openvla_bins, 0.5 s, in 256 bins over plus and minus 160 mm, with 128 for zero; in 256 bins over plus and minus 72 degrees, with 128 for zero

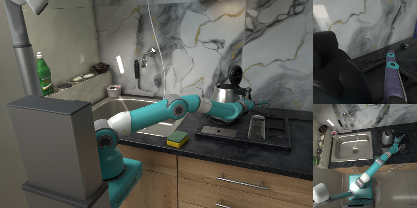R 487 -25 1240, 76 -28 59, 65 36 -67, 104, tips 0 -62 122, 10 56 127, -10 57 127. Camera 594, -5 -93 -36

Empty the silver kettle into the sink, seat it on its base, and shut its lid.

118 133 114 120 126 131 206 128 144 129 128 118 129 128 119 128
